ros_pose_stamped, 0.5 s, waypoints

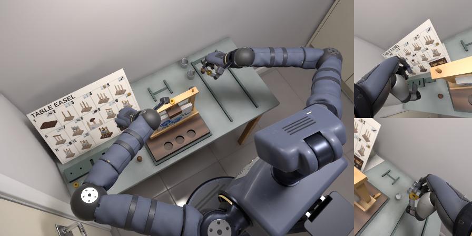R 515 -235 249, 0 19 -98, 100 -2 -1, 8, tips 18 30 106, 18 62 108, 6 45 65, -10 42 58, -22 41 52. L 537 161 288, -2 10 -99, -99 -14 1, 19, tips 17 -23 106, 17 -70 107, 6 -43 74, -10 -40 66, -22 -39 59. Base. Camera 105 339 1405, 28 -27 -92, -67 -74 1
right_pose: {position: {x: 0.5155, y: -0.2349, z: 0.2487}, orientation: {x: -0.712, y: -0.696, z: -0.065, w: 0.070}}
right_gripper: {position: 0.0079}
right_thumb: {thumb_x: 0.0182, thumb_y: 0.0304, thumb_z: 0.1065}
right_index: {index_x: 0.0179, index_y: 0.0620, index_z: 0.1083}
right_middle: {middle_x: 0.0061, middle_y: 0.0446, middle_z: 0.0648}
right_ring: {ring_x: -0.0100, ring_y: 0.0425, ring_z: 0.0578}
right_little: {little_x: -0.0218, little_y: 0.0408, little_z: 0.0525}
left_pose: {position: {x: 0.5369, y: 0.1608, z: 0.2879}, orientation: {x: -0.754, y: 0.655, z: 0.043, w: 0.031}}
left_gripper: {position: 0.0186}
left_thumb: {thumb_x: 0.0169, thumb_y: -0.0232, thumb_z: 0.1065}
left_index: {index_x: 0.0172, index_y: -0.0703, index_z: 0.1075}
left_middle: {middle_x: 0.0061, middle_y: -0.0434, middle_z: 0.0741}
left_ring: {ring_x: -0.0102, ring_y: -0.0402, ring_z: 0.0661}
left_little: {little_x: -0.0217, little_y: -0.0393, little_z: 0.0592}
base: {forward: 0.0000, left: 0.0000, turn_left: 0.000}

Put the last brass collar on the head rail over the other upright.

right_pose: {position: {x: 0.4921, y: -0.1439, z: 0.3174}, orientation: {x: -0.697, y: -0.711, z: -0.061, w: 0.069}}
right_gripper: {position: 0.0000}
right_thumb: {thumb_x: 0.0182, thumb_y: 0.0319, thumb_z: 0.1050}
right_index: {index_x: 0.0188, index_y: 0.0574, index_z: 0.1060}
right_middle: {middle_x: 0.0061, middle_y: 0.0446, middle_z: 0.0647}
right_ring: {ring_x: -0.0101, ring_y: 0.0422, ring_z: 0.0581}
right_little: {little_x: -0.0213, little_y: 0.0409, little_z: 0.0528}
left_pose: {position: {x: 0.5539, y: 0.2620, z: 0.2174}, orientation: {x: -0.827, y: 0.552, z: 0.095, w: 0.054}}
left_gripper: {position: 0.0188}
left_thumb: {thumb_x: 0.0171, thumb_y: -0.0229, thumb_z: 0.1065}
left_index: {index_x: 0.0172, index_y: -0.0706, index_z: 0.1074}
left_middle: {middle_x: 0.0061, middle_y: -0.0435, middle_z: 0.0742}
left_ring: {ring_x: -0.0103, ring_y: -0.0408, ring_z: 0.0653}
left_little: {little_x: -0.0214, little_y: -0.0393, little_z: 0.0589}
